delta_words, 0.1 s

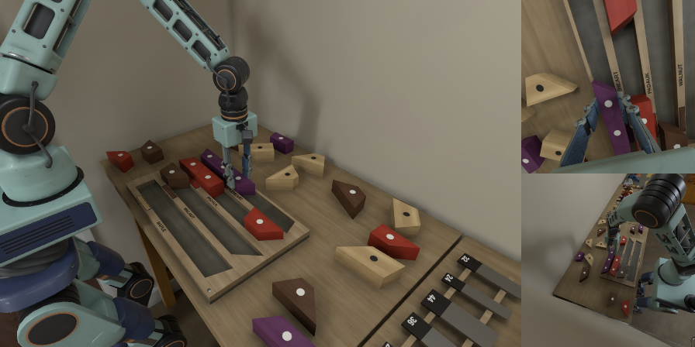R -72 481 674, -1 100 2, -78 0 -63, 39. Base. Camera 537, -1 57 82, 100 3 0

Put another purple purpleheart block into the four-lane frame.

R tipaway 0 open 15 B500500500
